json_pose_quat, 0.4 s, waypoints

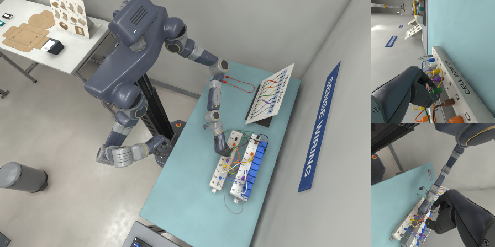R 281 -304 347, 56 10 -82, -18 98 0, 14, tips 15 26 124, 15 68 125, 6 43 74, -10 40 66, -22 39 59. L 527 -124 84, 77 -2 -64, -1 100 -4, 2, tips 17 -34 124, 16 -57 126, 6 -45 62, -10 -43 56, -22 -42 51. Base. Camera 577 -489 1222, -29 35 -89, 89 44 -12
{"right": {"position": [0.281, -0.304, 0.347], "rotation": [0.299, -0.085, 0.950, 0.027], "gripper": 0.014, "thumb": [0.015, 0.026, 0.124], "index": [0.015, 0.068, 0.125], "middle": [0.006, 0.043, 0.074], "ring": [-0.010, 0.040, 0.066], "little": [-0.022, 0.039, 0.059]}, "left": {"position": [0.527, -0.124, 0.084], "rotation": [0.426, -0.010, 0.904, -0.016], "gripper": 0.002, "thumb": [0.017, -0.034, 0.124], "index": [0.016, -0.057, 0.126], "middle": [0.006, -0.045, 0.062], "ring": [-0.010, -0.043, 0.056], "little": [-0.022, -0.042, 0.051]}, "base": [0.000, 0.000, 0.000]}

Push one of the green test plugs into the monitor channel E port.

{"right": {"little": [-0.021, 0.039, 0.059]}, "left": {"position": [0.525, -0.125, 0.080], "rotation": [0.424, -0.004, 0.906, -0.001], "gripper": 0.000, "thumb": [0.018, -0.044, 0.121], "index": [0.018, -0.046, 0.122], "ring": [-0.011, -0.043, 0.056]}}
